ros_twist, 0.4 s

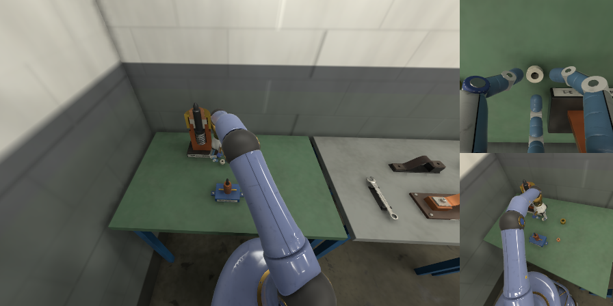R 619 222 45, -1 -1 -100, 50 87 -1, 41, tips 0 -28 147, 25 14 146, -25 14 146. Base. Camera 20 155 724, 68 3 -73, 4 -100 0

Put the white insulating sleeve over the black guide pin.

twist: {linear: {x: -0.004, y: -0.005, z: -0.055}, angular: {x: 0.00, y: 0.00, z: 0.00}}
gripper: {position: 0.031}
thumb: {thumb_x: 0.000, thumb_y: 0.016, thumb_z: 0.000}
index: {index_x: -0.010, index_y: -0.004, index_z: 0.000}
middle: {middle_x: 0.011, middle_y: -0.005, middle_z: 0.000}
cmd_vel: {linear: {x: 0.000, y: 0.000}, angular: {z: 0.000}}
